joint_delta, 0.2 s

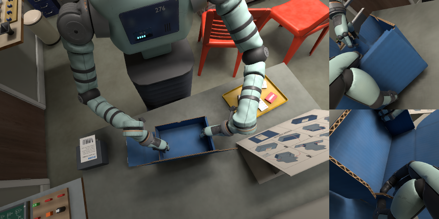R joints 18 26 -32 105 51 -73 -6, 439 -105 49, 25 -12 -96, 48 88 1, 3, tips 11 26 91, 15 46 93, 5 38 52. L joints 32 34 -36 84 106 -84 -43, 422 123 41, -1 -8 -100, 10 99 -8, 13, tips 12 -25 105, 16 -50 104, 3 -51 103. Torso joints 328. Base. Camera 555 -33 803, -38 -1 -93, 25 96 -11

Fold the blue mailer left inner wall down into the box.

R522537483486581531403514t502491500i499513499m500500506 L521530495555522480560526t501515499i501483501m500484502 B500500500
